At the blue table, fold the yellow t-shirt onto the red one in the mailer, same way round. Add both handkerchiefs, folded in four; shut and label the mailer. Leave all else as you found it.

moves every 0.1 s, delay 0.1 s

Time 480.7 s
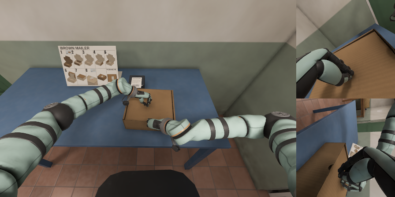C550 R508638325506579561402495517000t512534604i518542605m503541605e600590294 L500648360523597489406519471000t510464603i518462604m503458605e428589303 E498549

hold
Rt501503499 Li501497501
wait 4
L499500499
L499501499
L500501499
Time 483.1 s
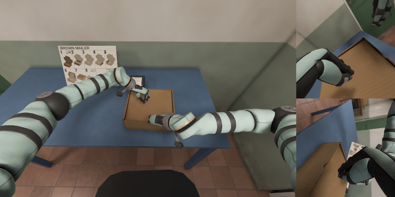C550 R510631325506584554402493521000t512534603i518542605m503541605e603584295 L495637357513598486401512497000t510464603i519461605m503458606e427580307 E498549

R503491500497502500500 L490490493503517506500
R502492501498502501500 L490490493503517506500
R502492502498501501500 L489490494504517505500
R503492502497501501500 L489490495504517505500
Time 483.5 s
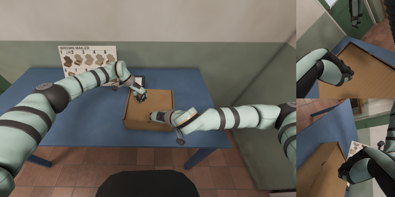C550 R512627326507586551403493524000t512534603i518542605m503541605e604580296 L490634355501599489403503523000t510465603i519462604m503458606e429573310 E498549

R503492502497501501500 L490491495504517506500
R503492503498501501500 L490491495505516506500
R503493504498501501500 L490491495506516506500i501497501
R503493504498501501500 L490491494506516505500
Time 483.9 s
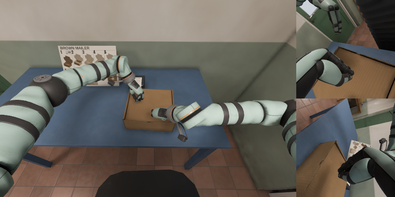C550 R513624327506588547403493525000t512534603i518542605m503541605e606577297 L485630354490600497412493547000t510465603i519462604m503458606e429567311 E498549

R503493504498501501500 L490491495506516505500
R503494505498501500500 L490491496507516505500
R503495506498502500500 L490492497507516505500
R503495506497502501500 L490493497508515505500
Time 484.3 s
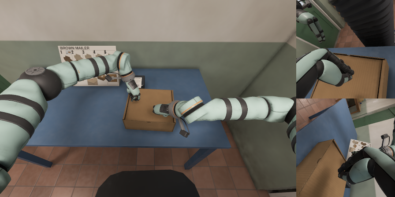C550 R515622329506590544404493527000t512534603i518542605m503541605e607573297 L481627353484598511428481566000t510465603i519461605m503458606e428561312 E498549

R503494505 L490493497508515504500
R504494505498501501500 L490493498508516504500
R504494505498501501500 L491494498508514503500
L495496498505508502500
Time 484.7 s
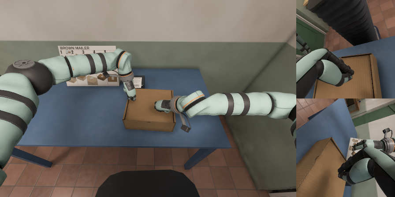C550 R516620332505591540405493529000t512534603i518542605m503541605e608570297 L476624353482595527447467578000t510465603i519461605m503458606e425556312 E498549

R499498500499500500500 L498497499
Li500499500
L499499499
Le499505499
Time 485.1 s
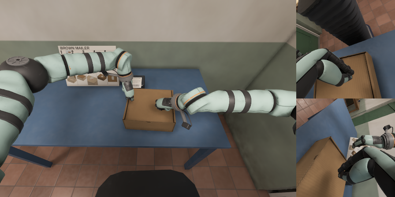C550 R517620333505592539405493530000t512534603i518542605m503541605e608569297 L475623353482593533454463580000t510465603i519461605m503458606e423554312 E498549

hold
hold
R499499498
hold
hold
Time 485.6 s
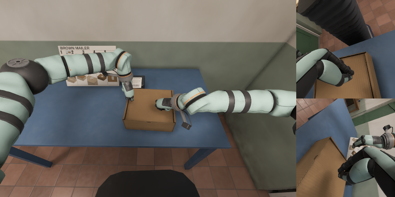C550 R517620333505592539405493530000t512534603i518542605m503541605e608569297 L475623353482593532453463580000t510465603i519462604m503458606e423555312 E498549

R501496501499501500500 L496497499504507501500i501497501
R503494504 L492495500508513502500t501504501i502493502m500497500
R504494505498501501500 L490494500510515502500t501513501i502484503m500488500
R504494506498501501500 L490494500510515502500t501518501i502480502m500484500
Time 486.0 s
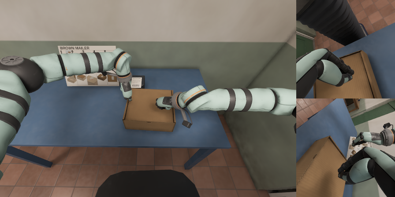C550 R518619334505593537405493531000t512534603i518542605m503541605e608567297 L473622354485590542465456582000t510466603i519460605m503457605e421554311 E498549

R503494506498501501500 L490495501510515502500i500481501
R503494506498501501500 L491496502511515502500i499486499m500491500
R503494506498501501500 L491496503511515501500t501503500i498494498
R504494506497502500500 L491496504511514500500
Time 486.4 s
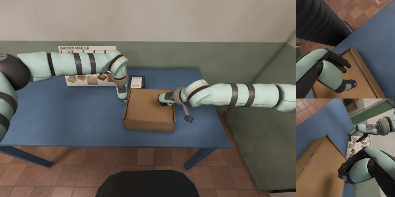C550 R519617338504594534406492532000t512534603i518542605m503541605e609564297 L469620355495581558485441580029t511482604i520439607m503441605e415550309 E498549

R504494505497501500500 L490496504511514500500
R503494505498501501500 L490496504511514499500
R503494505498501501500 L491497505511514499500t501499501i499501500
R503494505498501501500 L491497506511514499500
